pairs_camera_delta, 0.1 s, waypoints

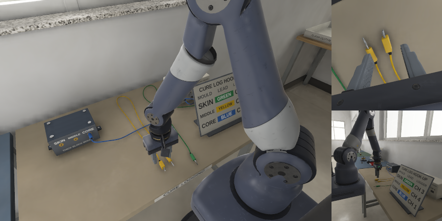R -15 171 697, 1 75 66, -89 31 -34, 46. Base. Camera 645, -1 -75 -66

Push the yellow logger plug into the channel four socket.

position x=+0 y=+8 z=+7 rotation rx=+0.4 ry=-0.2 rz=-0.1 grip=-22 | base forward=+0 left=+0 turn_left=+0.0
